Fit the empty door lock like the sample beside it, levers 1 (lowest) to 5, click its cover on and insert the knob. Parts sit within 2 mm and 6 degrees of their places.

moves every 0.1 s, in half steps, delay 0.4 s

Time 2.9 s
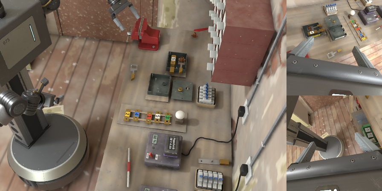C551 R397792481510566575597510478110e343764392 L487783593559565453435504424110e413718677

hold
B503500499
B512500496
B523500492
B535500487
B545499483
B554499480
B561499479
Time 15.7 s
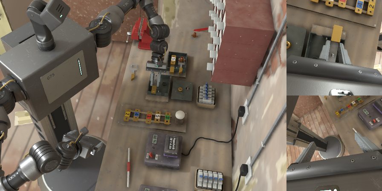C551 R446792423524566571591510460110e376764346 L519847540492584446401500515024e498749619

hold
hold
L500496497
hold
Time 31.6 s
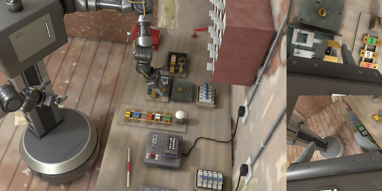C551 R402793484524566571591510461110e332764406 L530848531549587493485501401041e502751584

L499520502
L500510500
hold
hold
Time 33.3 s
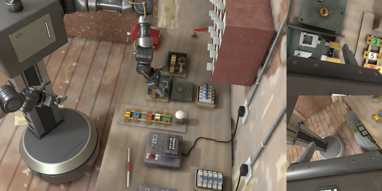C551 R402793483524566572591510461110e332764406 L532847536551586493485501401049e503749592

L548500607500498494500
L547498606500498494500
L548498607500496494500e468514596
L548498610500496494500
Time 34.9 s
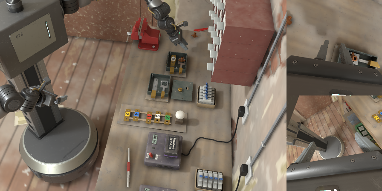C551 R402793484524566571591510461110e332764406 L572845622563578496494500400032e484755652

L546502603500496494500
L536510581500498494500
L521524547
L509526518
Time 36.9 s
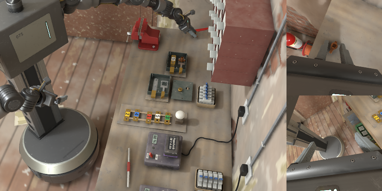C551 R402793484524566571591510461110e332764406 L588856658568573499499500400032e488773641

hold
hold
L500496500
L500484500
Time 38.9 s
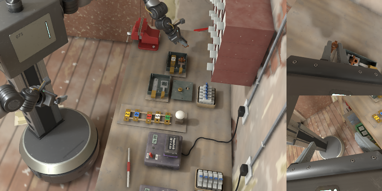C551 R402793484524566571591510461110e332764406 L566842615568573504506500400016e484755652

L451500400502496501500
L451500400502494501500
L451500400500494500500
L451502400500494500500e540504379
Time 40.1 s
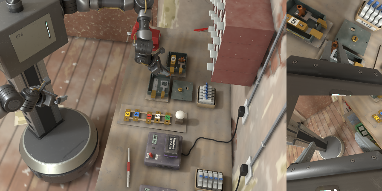C551 R402793483524566571591510461110e332764406 L536842556568573510515500401016e503754594

hold
L498500499
L498504499
L500510500
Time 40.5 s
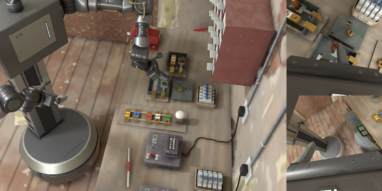C551 R402792484524566571591510461110e333764406 L534843553567573511516501401016e503753589

L500516500
L499520502500502500500
L498520499
L500522500498502499500
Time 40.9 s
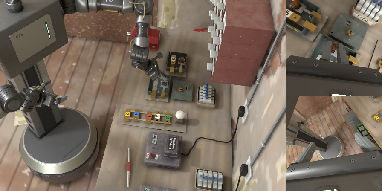C551 R402793483524566571591510461110e332764406 L534844553567573511516501401016e503754589

L500522500
L499522502
L497516500
L498508499
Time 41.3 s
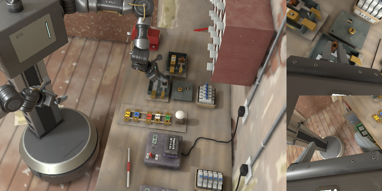C551 R402793484524566571591510461110e332764406 L534848553567573510515501401016e502757589

hold
L500500500
hold
L500500500500500500510
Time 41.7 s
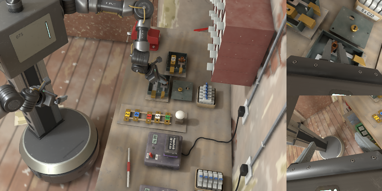C551 R402793484524566571591510461110e332764406 L534852553568573510514500401016e502759589

L500500500502500501509
hold
L500500500500500500500
L500498500
L500486500
L498472496
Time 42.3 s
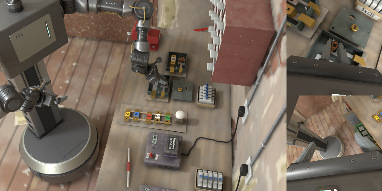C551 R402793484524566571591510461110e332764406 L534852553567573510514501401025e502759589

L491462477499504502500
L482460453500508503500
L474472425500510506500
L465490405499512507540e494490430
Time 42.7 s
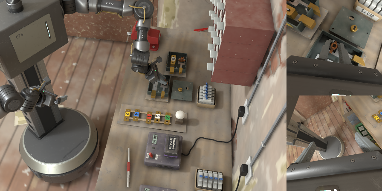C551 R402793484524566571591510461110e332764406 L534849553568573510514500401025e502758589

L462500397499514507540e489492420
L464502398499516507540e485480416
L462502399501516508540e478480415
L462500399501514508540
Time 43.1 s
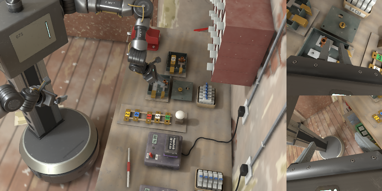C551 R402793484524566571591510461110e332764406 L529844539565575505507500400025e502754580

L461500398501514508528
L462502399499514507500
L464502404499516507500
L468504415499514507500
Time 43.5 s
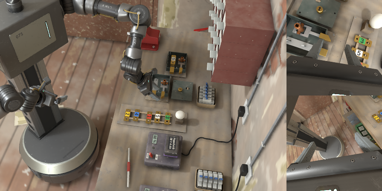C551 R402793484524566571591510461110e332764406 L521844518561579499497501400077e497751563

L477512438500510506500
L488520468500504503500
L498516490
hold
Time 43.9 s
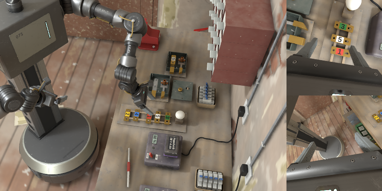C551 R402793483524566571591510461110e332764406 L514845499557582493487500401091e492753551

hold
L499500502
hold
L500508500
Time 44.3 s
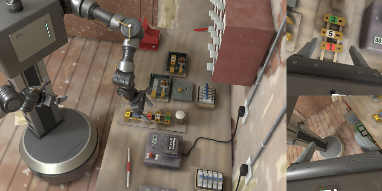C551 R402793483524566571591510461110e332764406 L512848494556583492485500401091e490755547

L502524501
L502538501
L500542500
L499532502
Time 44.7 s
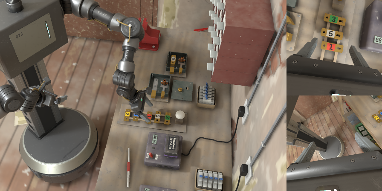C551 R402793483524566571591510461110e332764406 L512848494556583492485500401091e490756547

L500516500
hold
hold
L500498500500500500460
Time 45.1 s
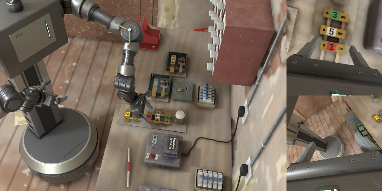C551 R402793484524566571591510461110e332764406 L512856495556583492485500401091e489761547

L500500500500500500460
L500500500500500500460
L497500500500500500460
L499496502500500500490
L500484500500500500490
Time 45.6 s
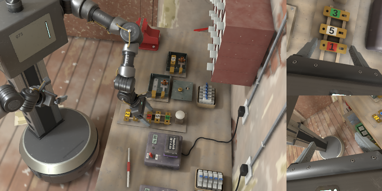C551 R402793484524566571591510461110e332764406 L512856495556583492485500401085e489761547

L503468505500500500490e508472506
L504454529e520456525
L509452560
L513468590
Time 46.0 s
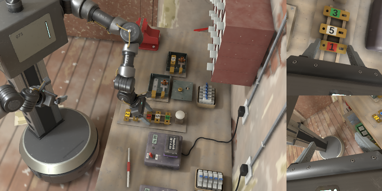C551 R402793484524566571591510461110e332764406 L512856495556583492485500401075e489761547

L518486605
L520498615
L519502616
L517502612
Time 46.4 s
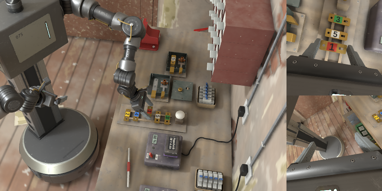C551 R402793483524566572591510461110e332764406 L513847502556583492485500401075e494753556

L517500609e521490608
L517500609e514498617
L515500602e504514625
L512500581e497512600
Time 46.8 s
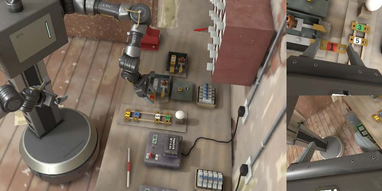C551 R402793484524566571591510461110e332764406 L517847525556583492485500401075e501752578

L510498553
L503498524
hold
hold
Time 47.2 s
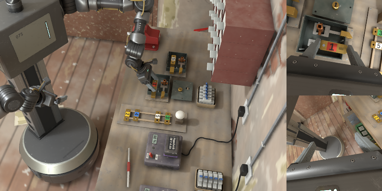C551 R402793484524566571591510461110e332764406 L521847547556583492485500401075e503753601

hold
hold
hold
L500506500
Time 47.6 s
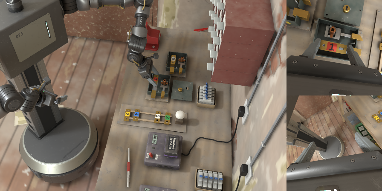C551 R402793483524566571591510461110e332764406 L522847551556583492485500401075e502752605

L500514500
L500520500
L500520500
L500520500
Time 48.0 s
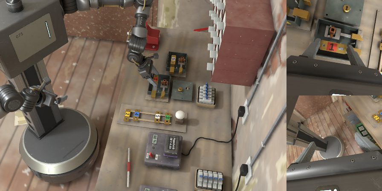C551 R402792484524566571591510461110e332764406 L522847552556583492485500401075e502753604

L499522502
L500522500
L500518500
L498510499
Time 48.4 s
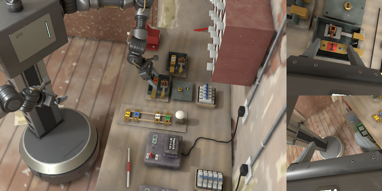C551 R402793484524566571591510461110e332764406 L522851552556583492485500401075e502755604

hold
L500500500
hold
hold
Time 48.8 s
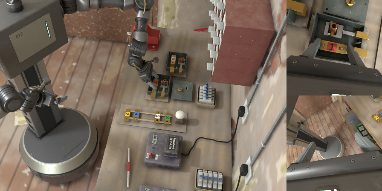C551 R402793484524566571591510461110e332764406 L522855552556583492485500401075e502758604

L500500500500500500510
L500500500500500500508
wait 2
L500492500
L500476500
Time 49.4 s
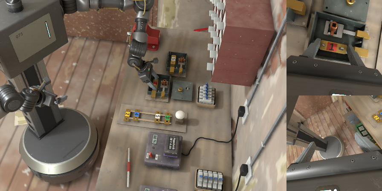C551 R402793484524566571591510461110e332764406 L522855552556583492485500401080e502758604

L493460489
L478452471502500501500
L462458446e507476424
L447478423e503488389
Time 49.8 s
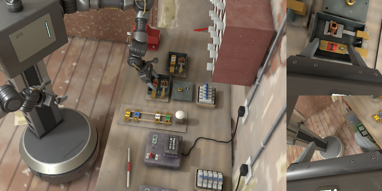C551 R402793484524566571591510461110e332764406 L522853551556583492485500401083e502757604

L438494410500500503507e493492370
L434502407e481482355
L435502410e473482356
L436498409e459476357
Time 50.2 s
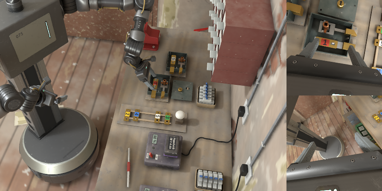C551 R402792484524566571591510461110e332764406 L515845542555583492485500401083e503753591

L433500409500500503500e454482369
L434500407e442476377
L436500409e439486390
L438498413e440496407
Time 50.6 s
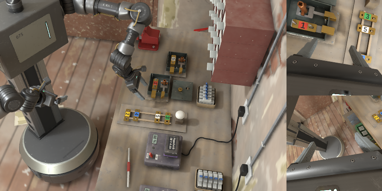C551 R402792484524566571591510461110e332764406 L502846523554584492485500401090e497749562

L449504430500500503500
L466512453
L484516479
L495508493
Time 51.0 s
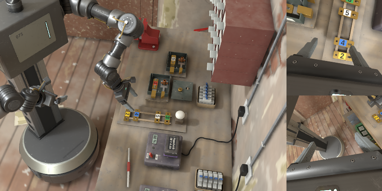C551 R402793483523566571591510461110e333764406 L488846505553584492485500401090e485746540

hold
hold
hold
L500518500
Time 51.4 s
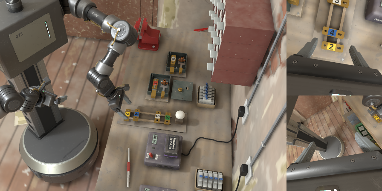C551 R402793484524566571591510461110e332764406 L484848498552585492485500401090e481749534

L502534501
L502544501
L500538500
L498524499
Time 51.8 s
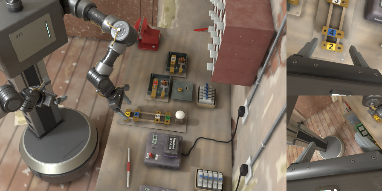C551 R402792484524566571591510461110e332764406 L484849498552585492485500401090e481750534

L500508500
hold
hold
L500500500500500500460
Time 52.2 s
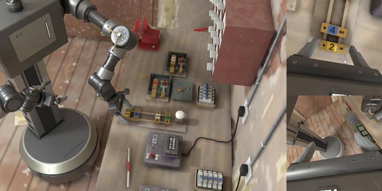C551 R402793483524566571591510461110e332764406 L484856498552585492485500401090e480756534

L500500500500500500460
L500500500500500500460
L499498502500500500460
L499498502500500500460
L500500500500500500490
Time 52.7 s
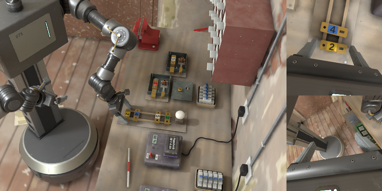C551 R402793484524566571591510461110e332764406 L484856498552585492485500401090e480756534

L500498500500500500490
L500486500500500500490
L502468504
L516454521
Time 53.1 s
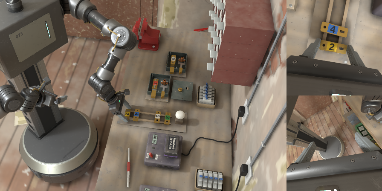C551 R402793484524566571591510461110e332764406 L484856498552585492485500401075e480756534

L530450544e533452539
L547468569e545462562
L558488583e551478575
L564498589
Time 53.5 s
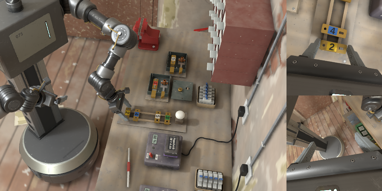C551 R402793483524566571591510461110e332764406 L485851500552585492485500401075e482752536

L565500590
L562500590
L562500590e544508624
L562500590e537522642
